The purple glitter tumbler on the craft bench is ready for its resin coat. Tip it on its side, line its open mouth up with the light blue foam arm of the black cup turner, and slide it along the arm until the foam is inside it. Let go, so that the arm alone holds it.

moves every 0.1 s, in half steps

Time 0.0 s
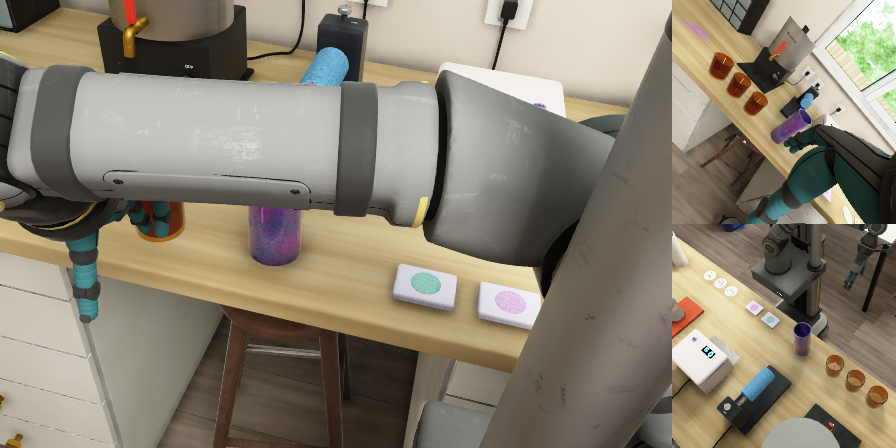C540 R467583334500600500523500597081t513490603i518589604m503590605e542543307

R502498502
R512496516499496506500
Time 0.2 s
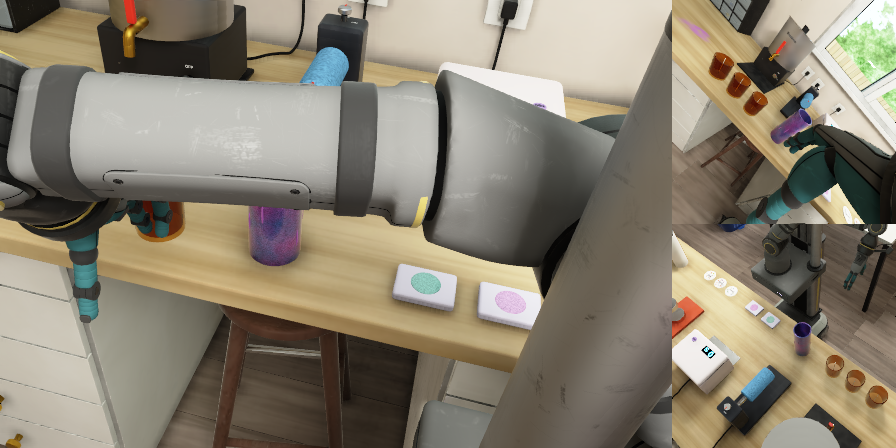C540 R467583334500600500523500597081t513490603i518589604m503590605e542543307

R525492539496492519500
R544488568495488532500
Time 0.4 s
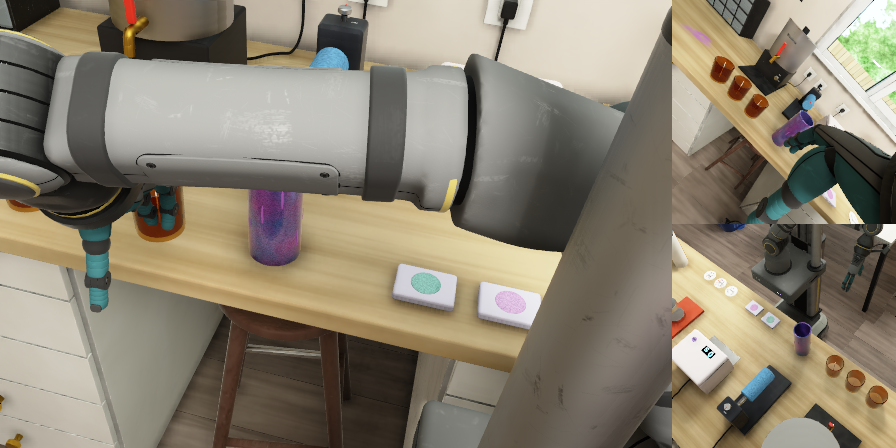C540 R469583338494600499520502598081t513490603i518589604m503590605e546541307

R558484587494484538500
R567484600493482541500
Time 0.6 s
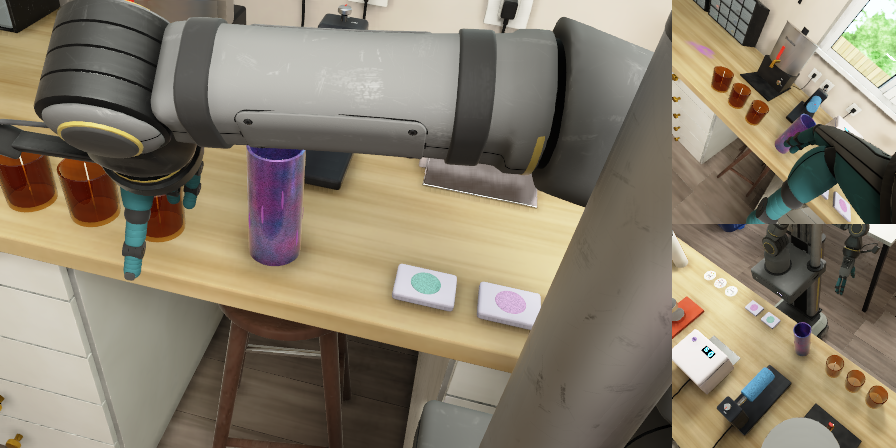C540 R473582346483598497515506599081t513490603i518589604m503590605e556537309

R572484605493482543500
R576486610493482543500
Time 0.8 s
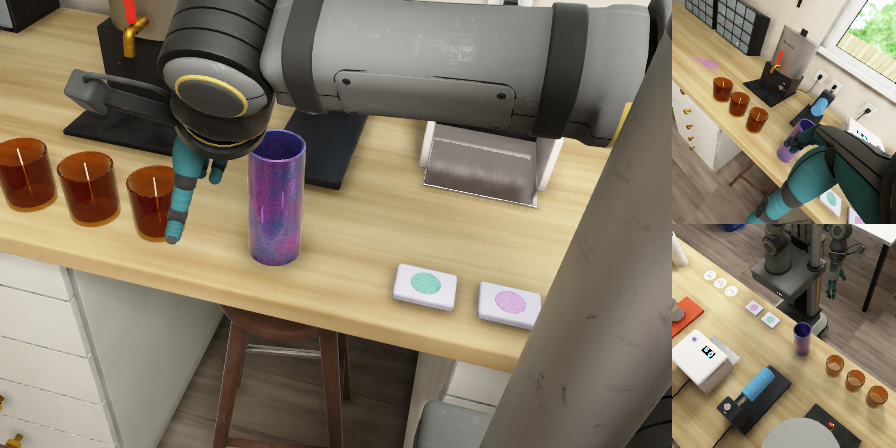C540 R479580355471595493508510599081t513490603i518589604m503590605e566534309

R577488614493482544500
R577492616493482543500
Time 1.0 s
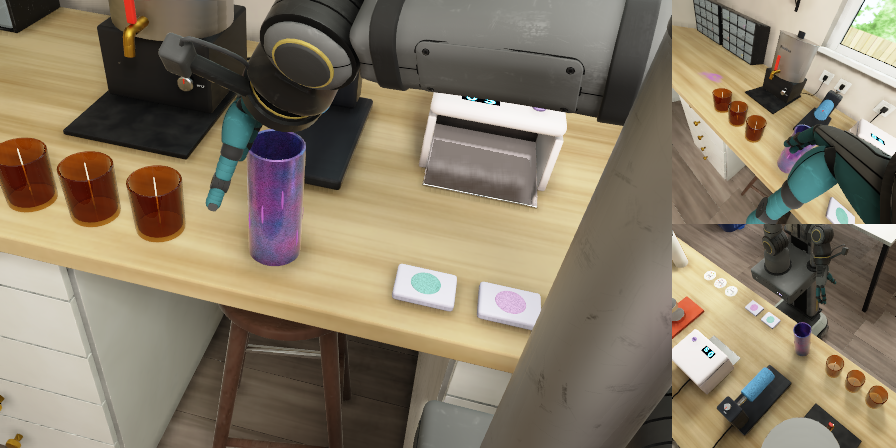C540 R485580364459591488501513599081t513490603i518589604m503590605e575533308

R577494616493482543500
R577500614493482543500
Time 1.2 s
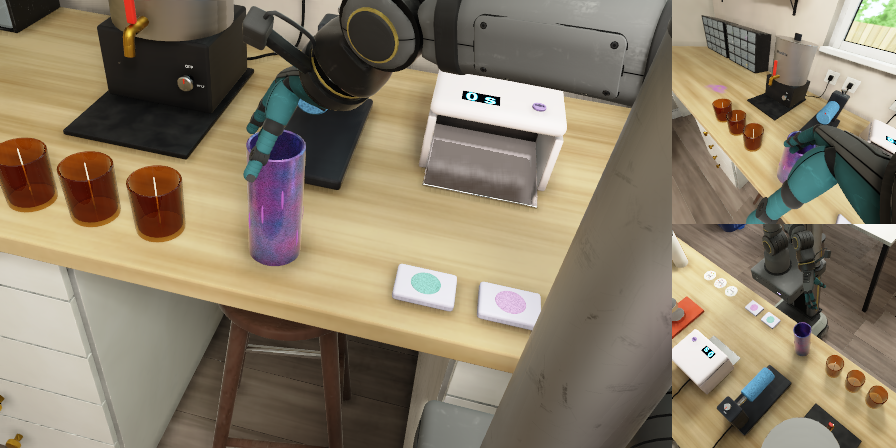C540 R491579374449584483493515599081t513490603i518589604m503590605e580533307

R577504614493482544500
R574512611493484544500e503502530
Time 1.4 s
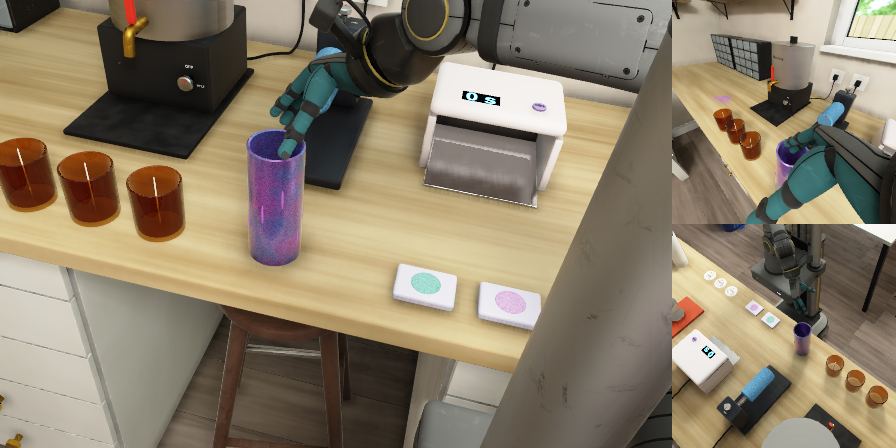C540 R497580384439576478486517598081t513490603i518589604m503590605e582533308

R569522608493484543500
R561530599493484543500
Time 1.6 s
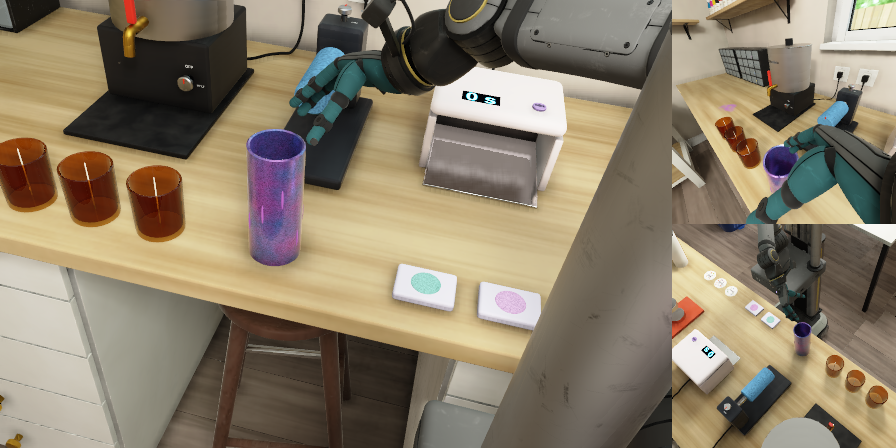C540 R503582392432568472479518596081t513490603i518589604m503590605e581533311

R556532594497484544500
R546536588500484547500
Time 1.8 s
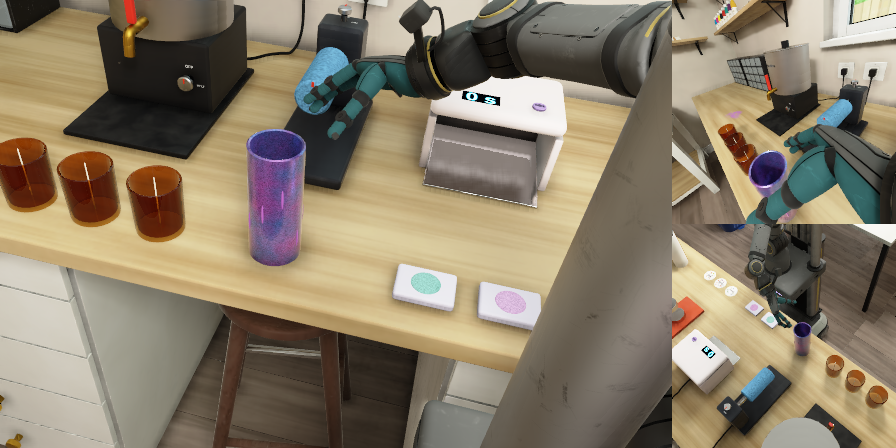C540 R507585400425558468472517595081t513490603i518589604m503590605e571534315

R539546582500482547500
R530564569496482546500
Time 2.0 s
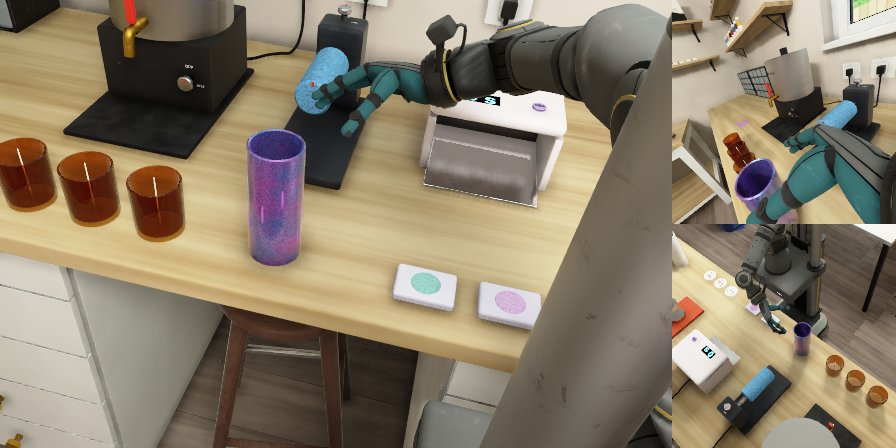C540 R510588407420548464465512593081t513490603i518589604m503590605e559538323

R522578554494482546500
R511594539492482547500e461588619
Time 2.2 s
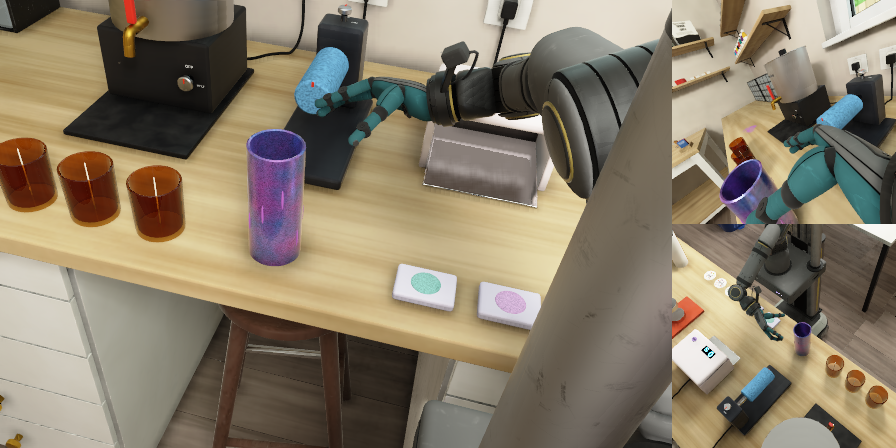C540 R511595411417536458458509590081t513490603i518589604m503590605e554544334

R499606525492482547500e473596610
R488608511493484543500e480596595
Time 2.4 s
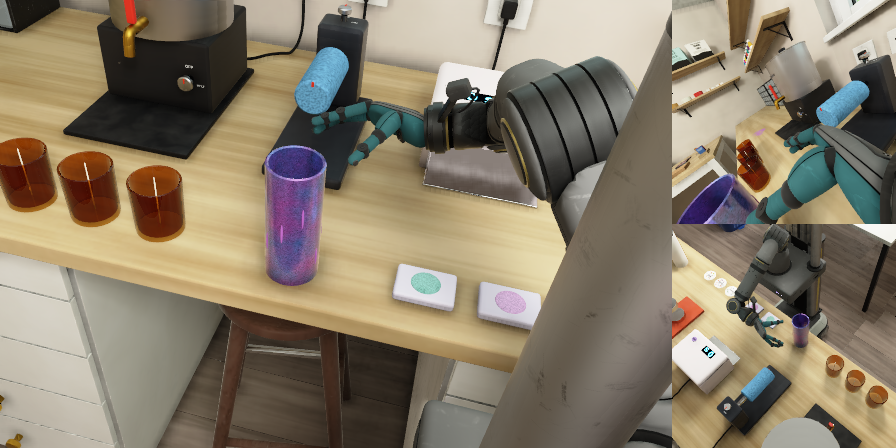C540 R510604413415524452452505588081t513490603i518589604m503590605e551552344

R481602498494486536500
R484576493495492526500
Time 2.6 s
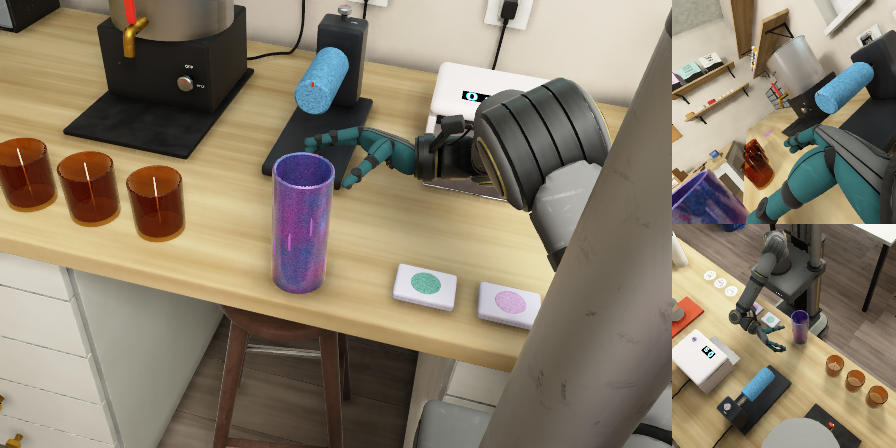C540 R509613413415514449448501586081t513490603i518589604m503590605e550561352

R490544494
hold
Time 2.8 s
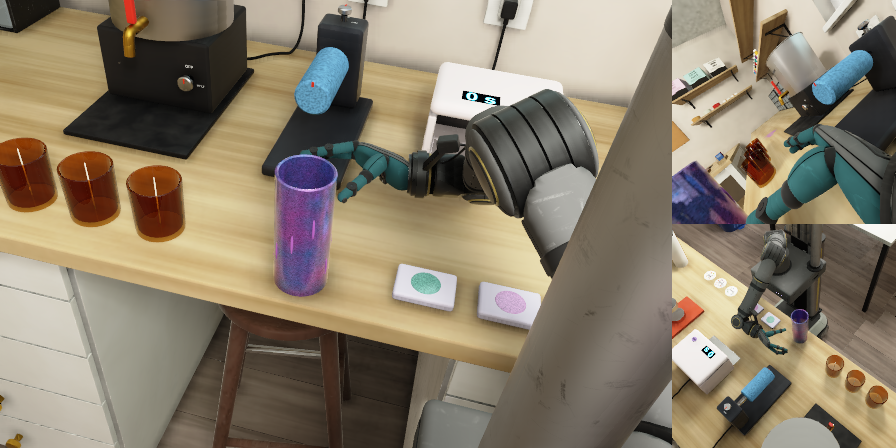C540 R508616412415510448448500585081t513490603i518589604m503590605e549565355

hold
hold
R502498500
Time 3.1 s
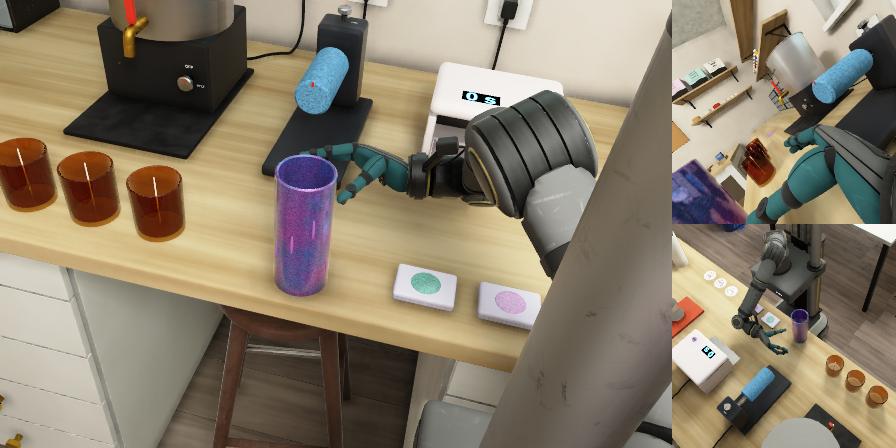C540 R508616412415510448448500585081t513490603i518589604m503590605e549565355

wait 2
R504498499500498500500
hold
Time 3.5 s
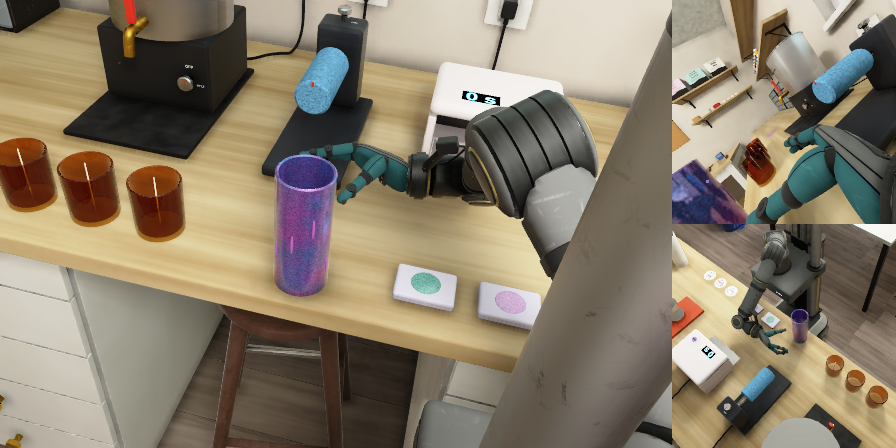C540 R508616412415511448447500585081t513490603i518589604m503590605e549565355

hold
hold
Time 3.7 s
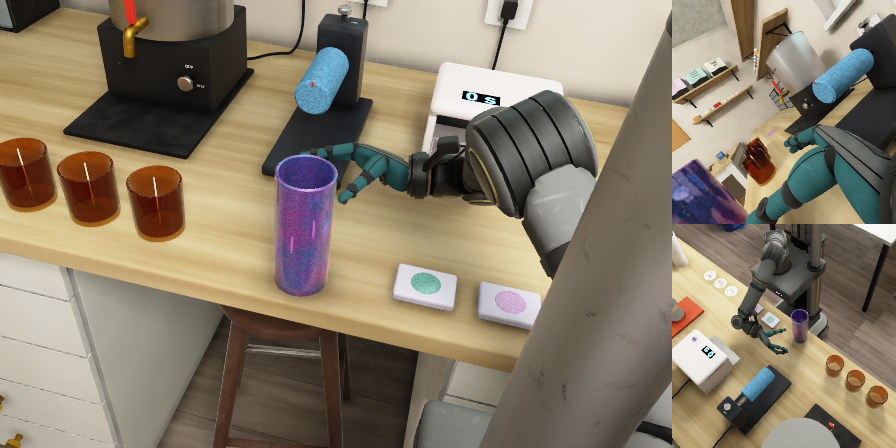C540 R508616412416511447447500585081t513490603i518589604m503590605e549565355

R516502478
R529506455
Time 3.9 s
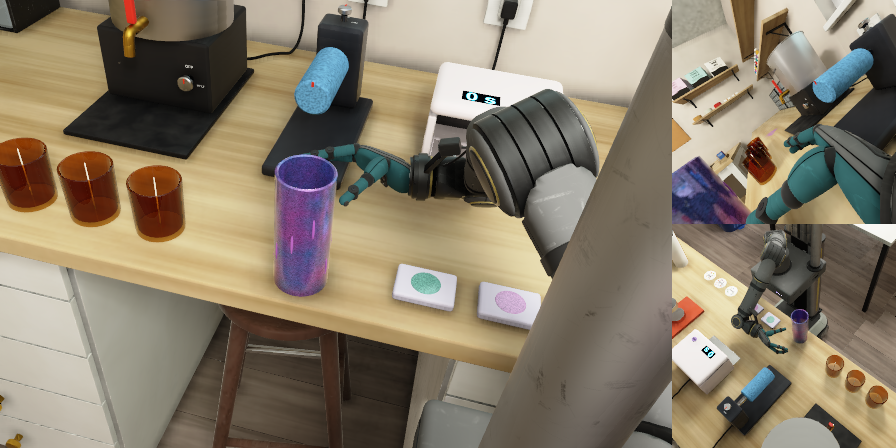C540 R509616410416511447447500585081t513490603i518589604m503590605e549565355

R531512428
R520514416e492470471
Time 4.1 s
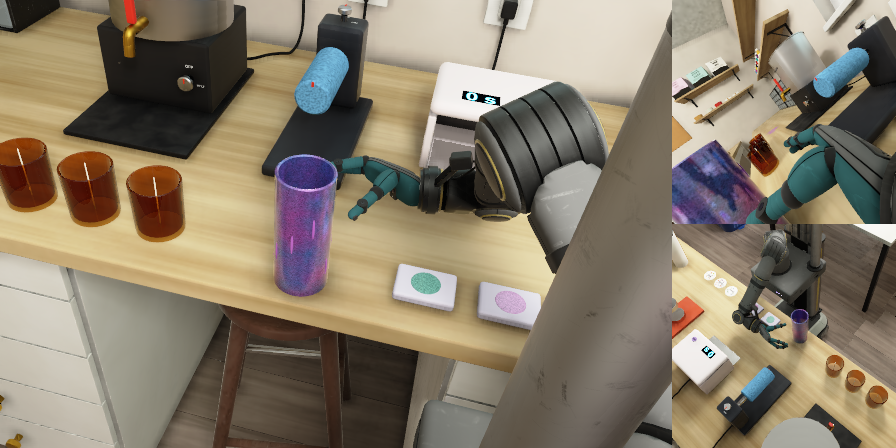C540 R512618404415511448448500585081t513490603i518589604m503590605e550562353

R496514419500500502500e485474469
R472512430e480480467
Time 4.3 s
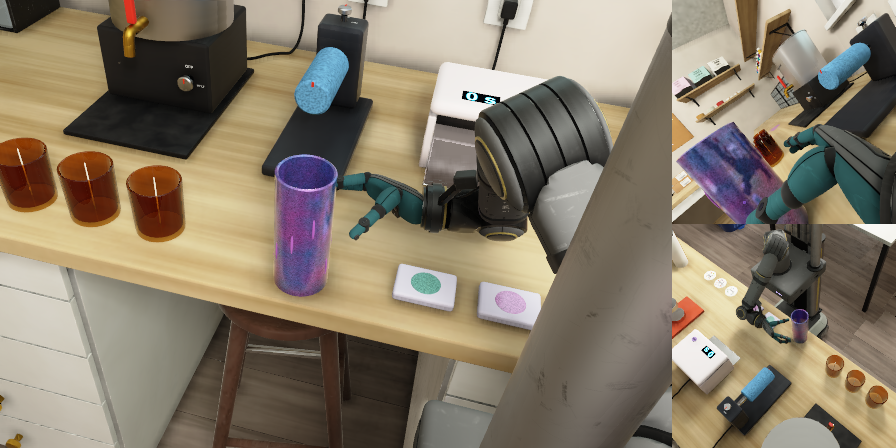C540 R511619397415510448448500585081t513490603i518589604m503590605e548560350

R455510446
R452508457
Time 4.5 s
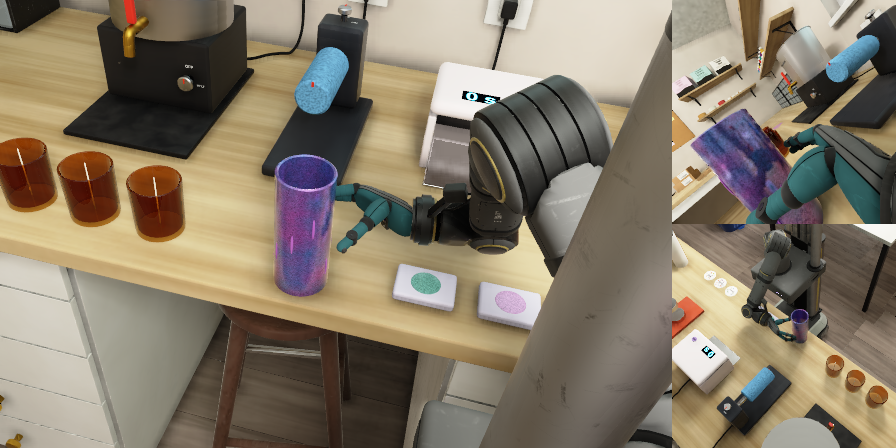C540 R507620392415510448448499585081t513490603i518589604m503590605e547558347

R458506468
R469502478
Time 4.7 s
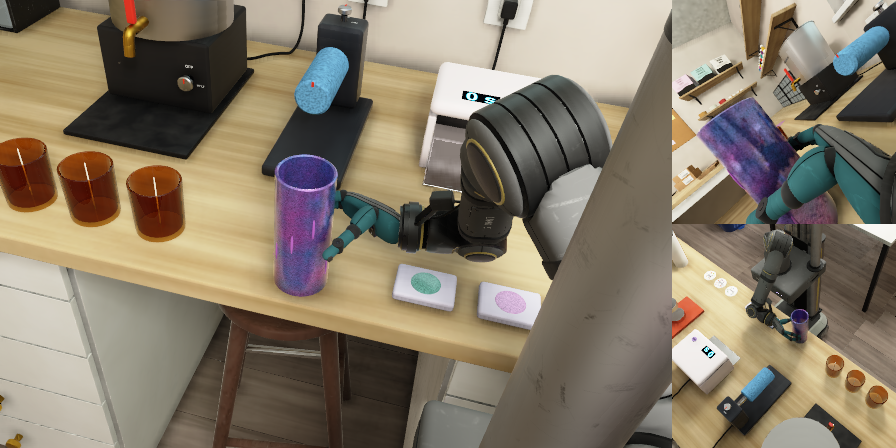C540 R503620389415510448448499585081t513490603i518589604m503590605e546557346

R481500488
hold
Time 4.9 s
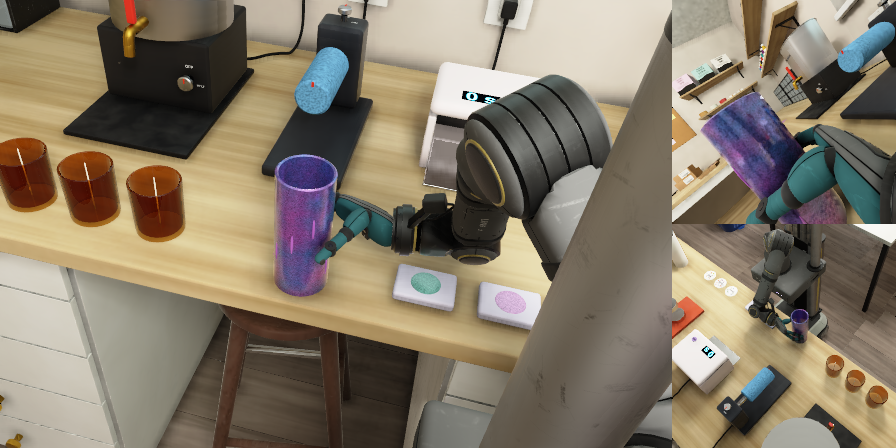C540 R501620388415510448448499585081t513490603i518589604m503590605e545557345

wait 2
Rt500502501i500498501m500497500
Rt500508501i500492501m500492500
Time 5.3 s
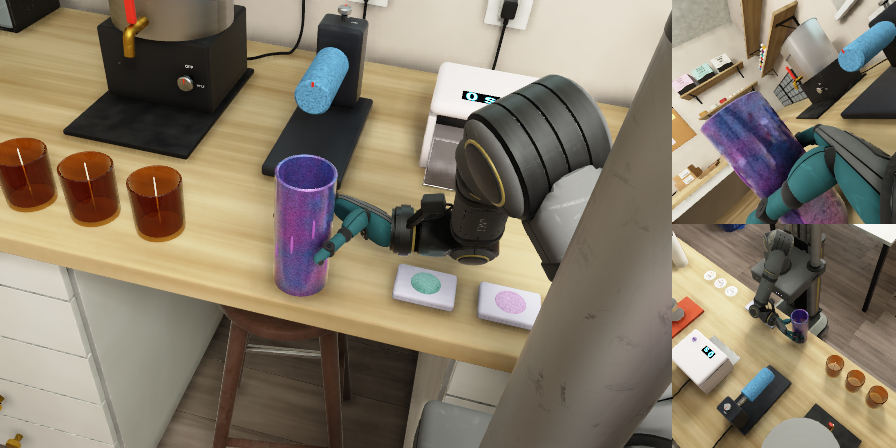C540 R501620388415510448448500585081t513490603i518589604m503589605e545557344

Rt500511501i500489501m500488500
Rt500513500i500502499m500488500
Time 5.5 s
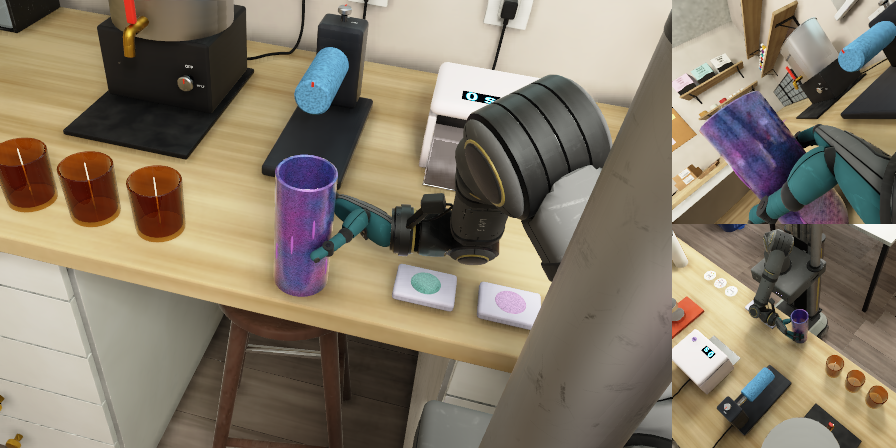C540 R501620388415510448448500585072t513497605i518582605m503582605e545557344

Rt500504500i500502500m500501500
Rt500509501i500493501m500499500
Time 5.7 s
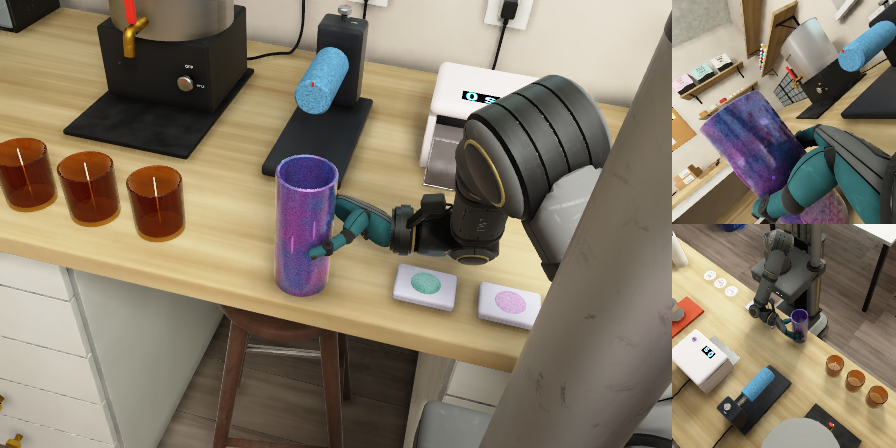C540 R501620388415510448447500585070t513500604i518585605m503580605e545557344

Rt501521501i499482502m500494500
Rt501530499i499479501m500491500
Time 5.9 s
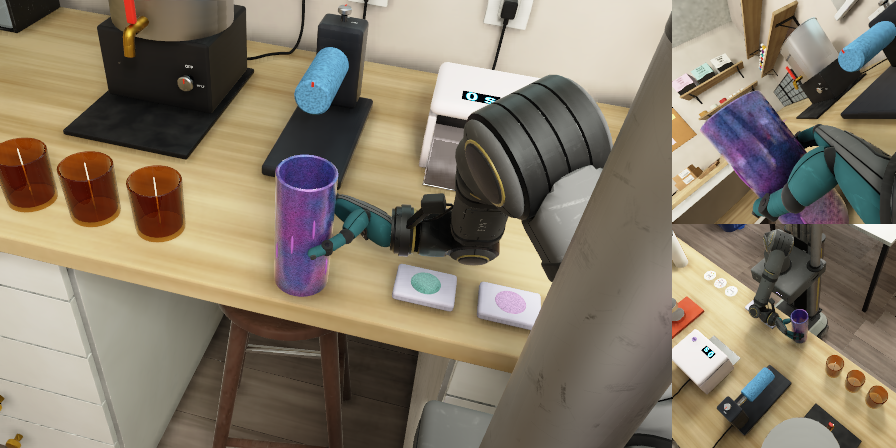C540 R501620388415510448447500585066t513502605i518580606m503580605e545557344

R502496500
R502478502496502499500t501531496i500480500m500489499
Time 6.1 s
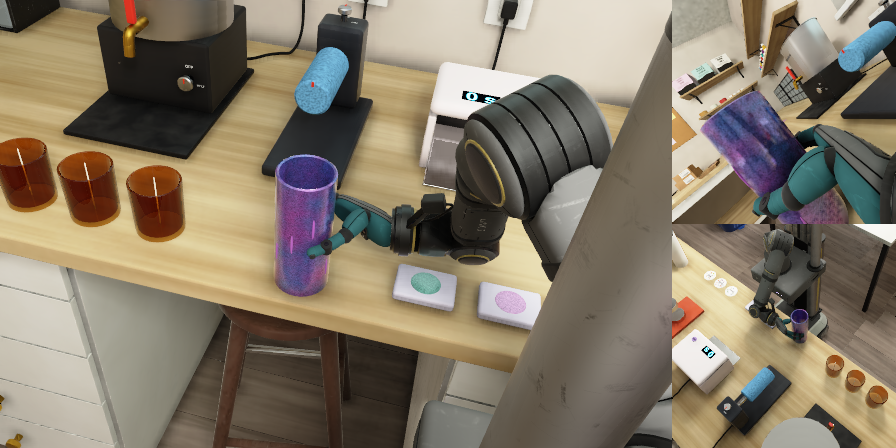C540 R501620388415510448447500585064t513502605i517579606m503579605e545557344

R500456502492504500500
R499438504482510500500t503530496
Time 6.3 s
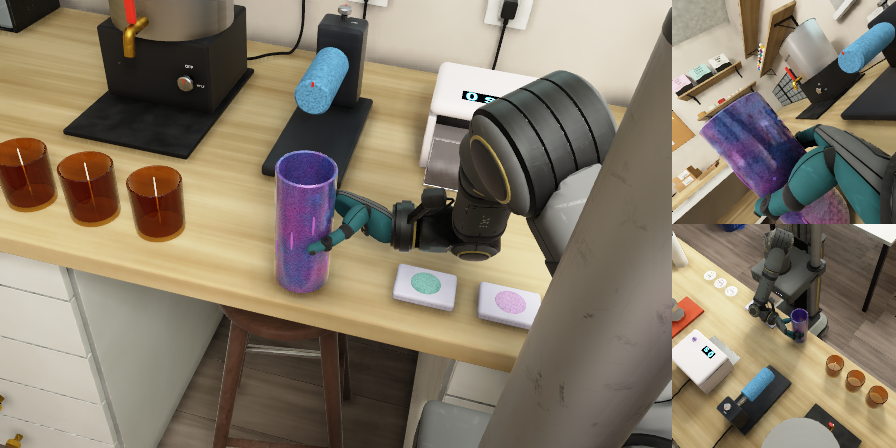C540 R501618389415509448448502586064t511502605i517578606m503579605e546554343

R499436506471514500500
R496440511463518500500e523456456
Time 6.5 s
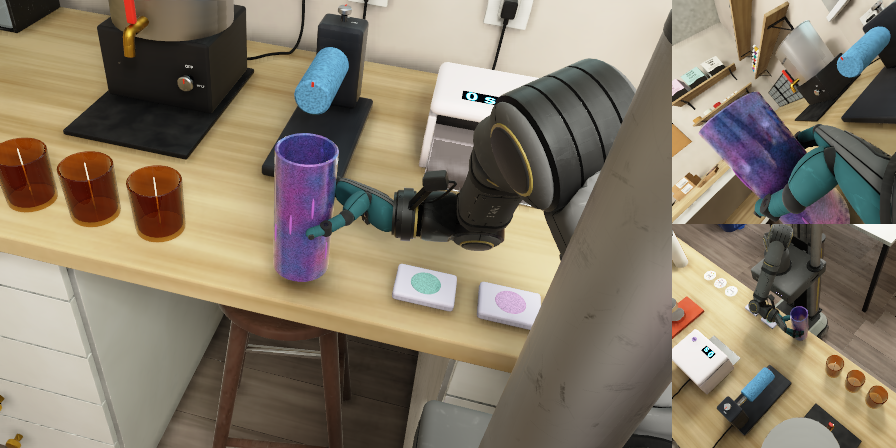C540 R501612389413506451452508587064t511502605i518578606m503579605e549550339

R495446515461520498500
R492454518459520499500
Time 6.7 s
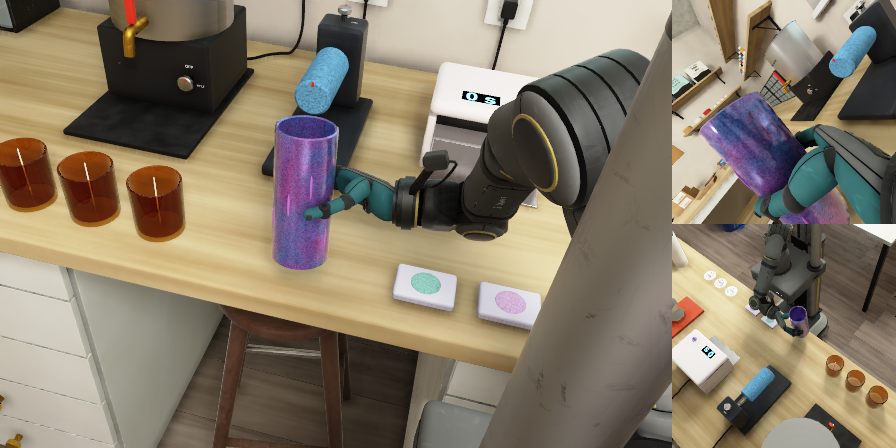C540 R500607391410501456457519588064t511502605i518578606m503579605e551547336

R492460520459520499500
R491468525459520499500
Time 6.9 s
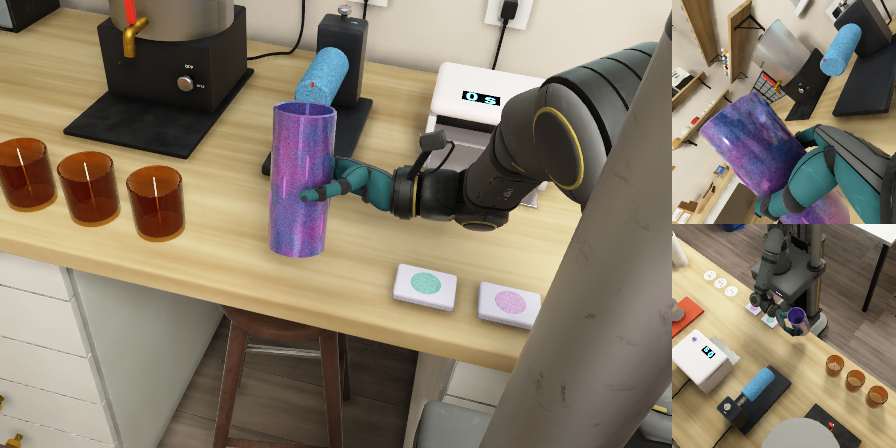C540 R499604393408496462462530588064t511502605i518578606m503579605e553544333

R488472527459520499500
R486478530459522499500t505531497i499482500
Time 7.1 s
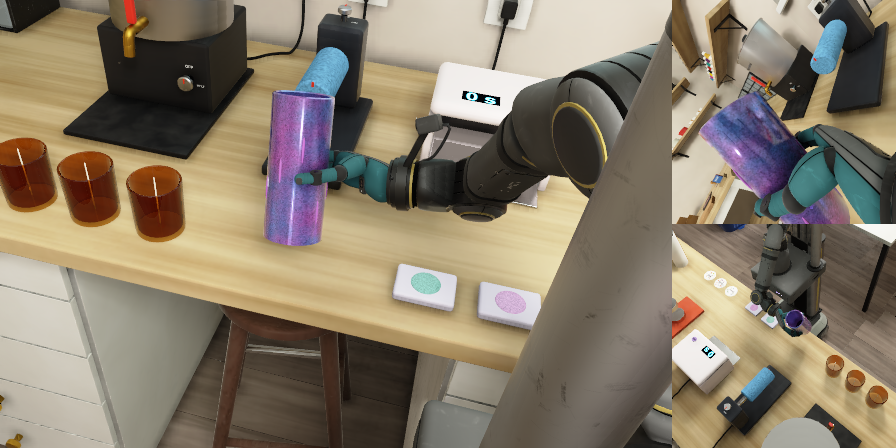C540 R498601395406492468468541585064t511502605i518578606m503579605e554542330

R487484532459522499500
R487490532459522499500
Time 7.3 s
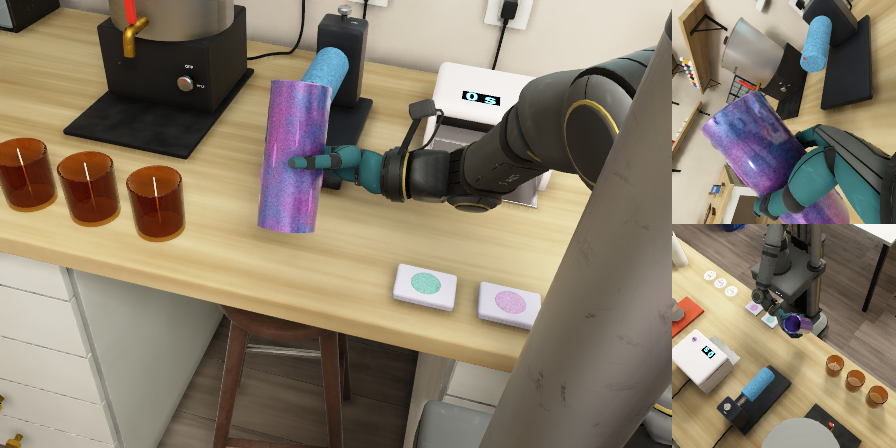C540 R496600398404489476473552581064t513502605i517579605m503579605e556541329

R485496534459520499500
R485500534459520499500
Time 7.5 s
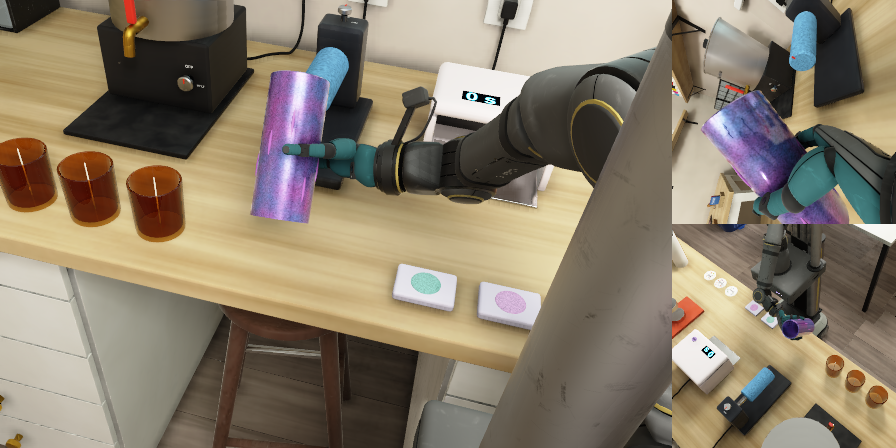C540 R495599401402486483478562575064t513502605i517579605m503579605e556541328

R485502536458520497500
R485506536458522497500
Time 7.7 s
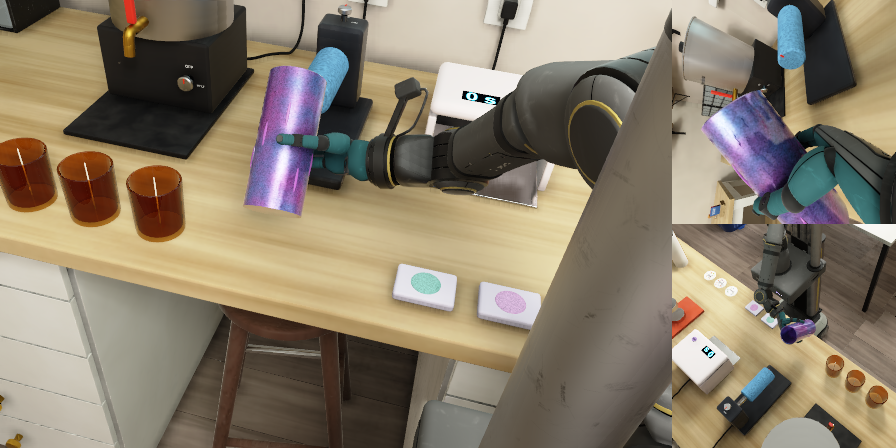C540 R493599404402485491483571568064t513502605i517579605m503579605e556541328

R486508538459522499500
R488512538459522499500
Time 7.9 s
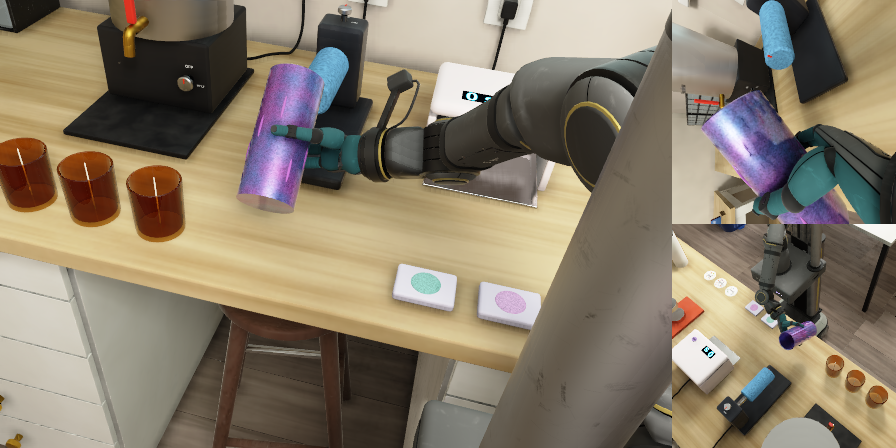C540 R492600408401485499488579559064t514502605i517579605m503579605e555541329

R488514538459522499500t501531497i500481500e479512509
R490516537459522499500
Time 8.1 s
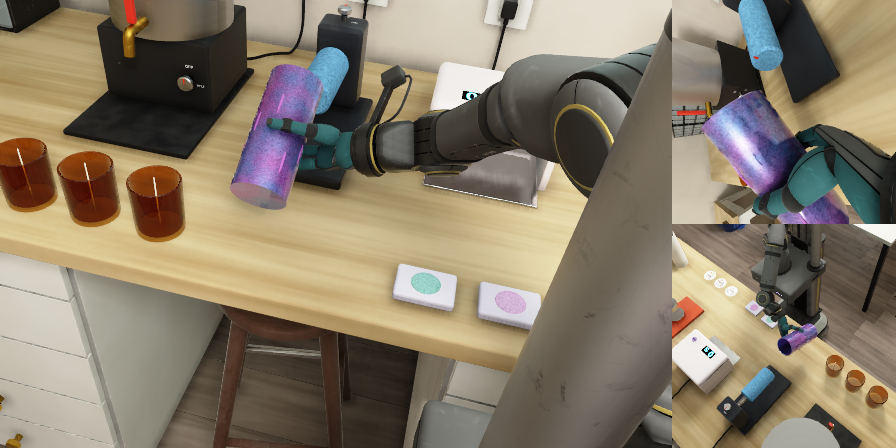C540 R491602412401486507491586550064t514502605i517579605m503579605e554542330

R491516535459520499500
R493518534459520499500
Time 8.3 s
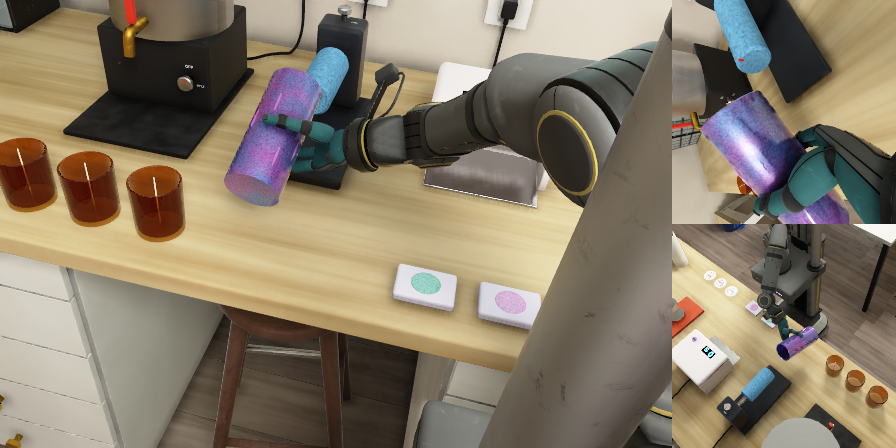C540 R489603415402488515495592539064t513503605i517579605m503579605e551544331

R495518534458522497500
R497518531458522497500
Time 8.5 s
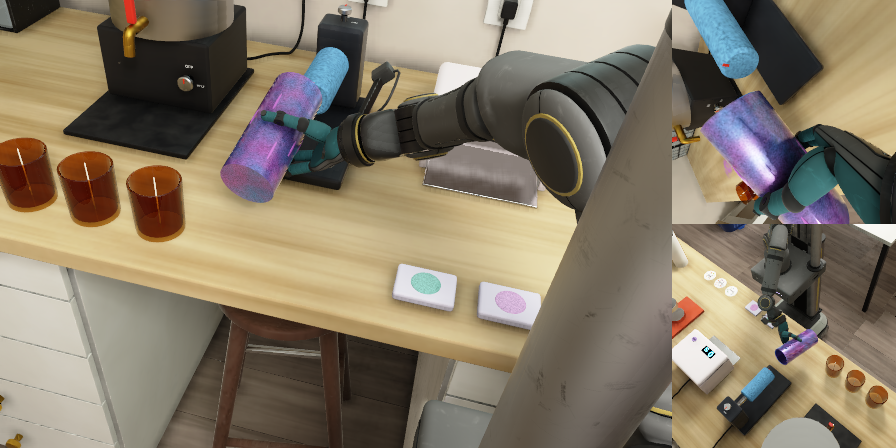C540 R489605418403491522497596527064t513503605i517579605m503579605e550545332

R500516529459522499500
R501514524463518500500
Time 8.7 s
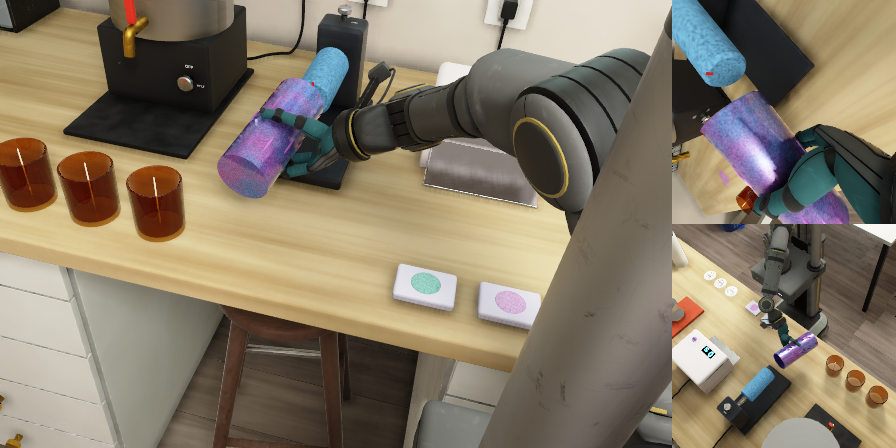C540 R488607421405495529499599515064t513503605i517579605m503579605e549546334

R502512520467516499500
R503506516479510498500
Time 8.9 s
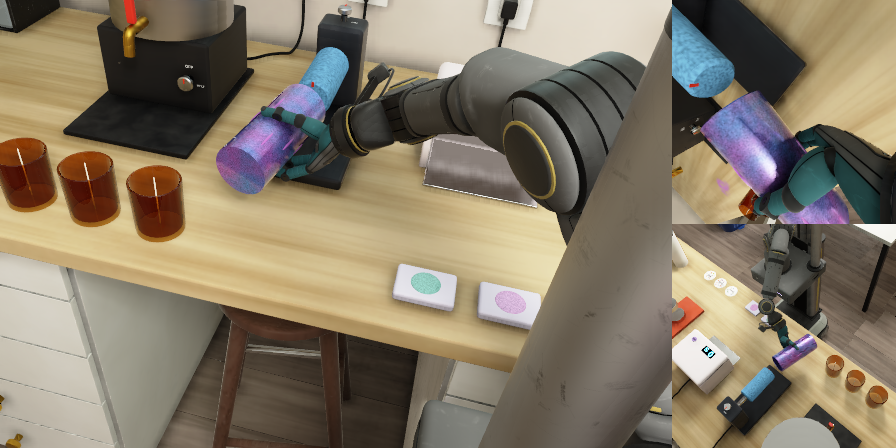C540 R488609423406498534500600505064t513503605i517579605m503579605e548548335

R505502513
hold
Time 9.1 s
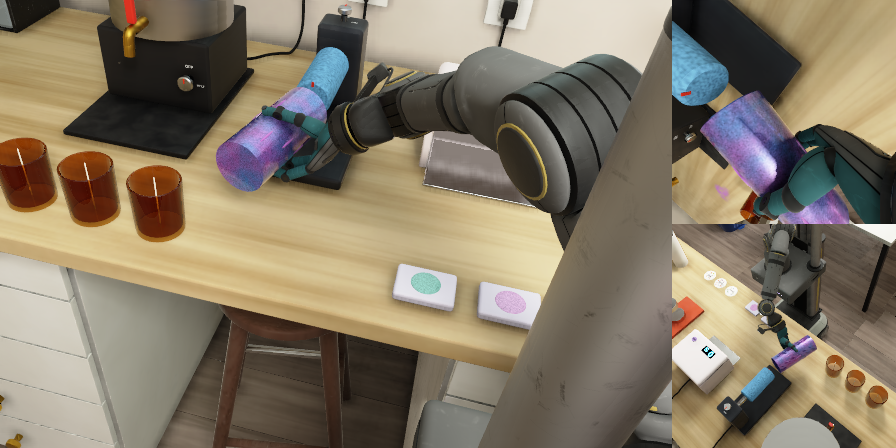C540 R489609424407500536501600500064t513503605i517579605m503579605e547548336

R503498505
hold
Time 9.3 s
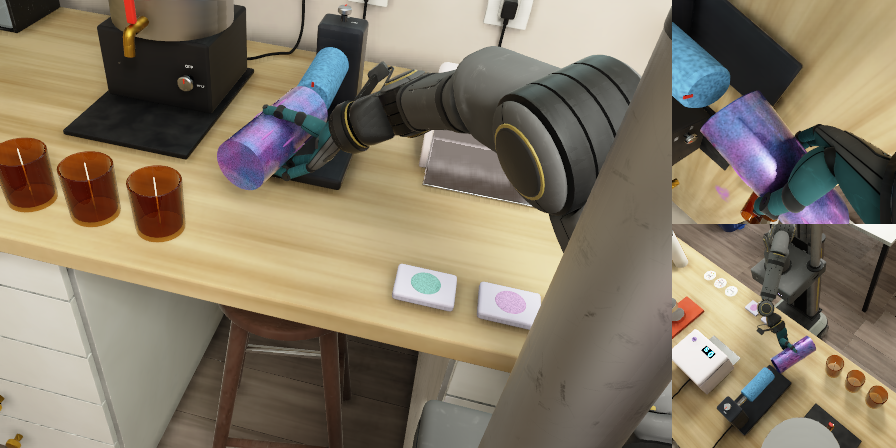C540 R489609425407501536501600500064t513503605i517579605m503579605e547549336

R502498502
hold
hold
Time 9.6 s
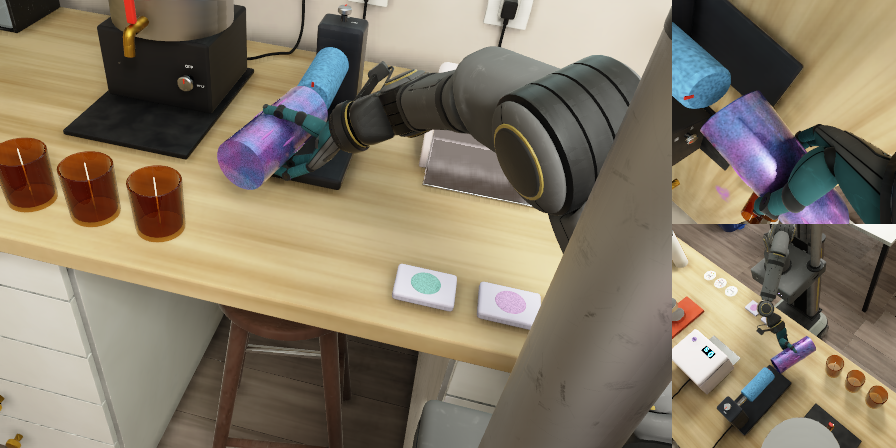C540 R489609425407500536501600500064t513503605i517579605m503579605e547549336

R505496521498500500500
R507496539
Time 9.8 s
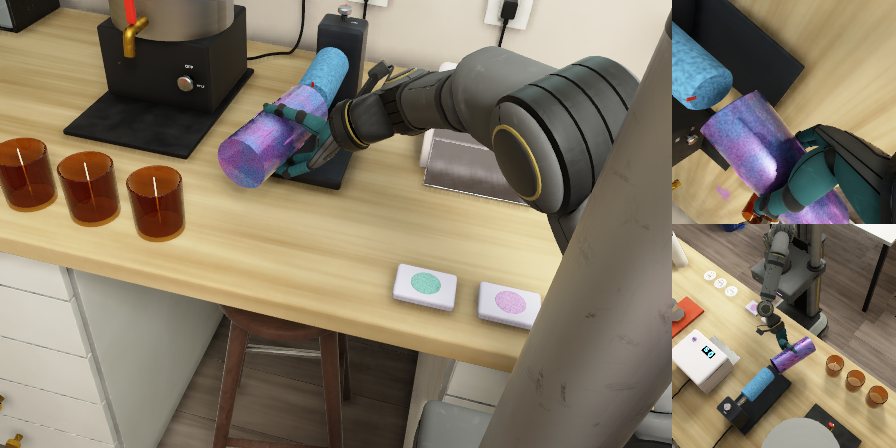C540 R489609427407501537501600500064t513503605i517579605m503579605e547549337

R510498545
R514498534498500502500e493522522
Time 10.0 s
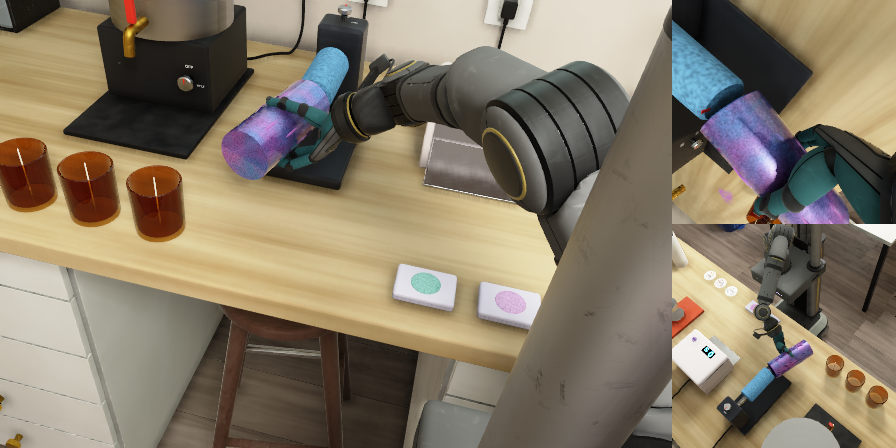C540 R490609431407501536501600499064t513503605i517579605m503579605e547552340

R513498524
R515498523
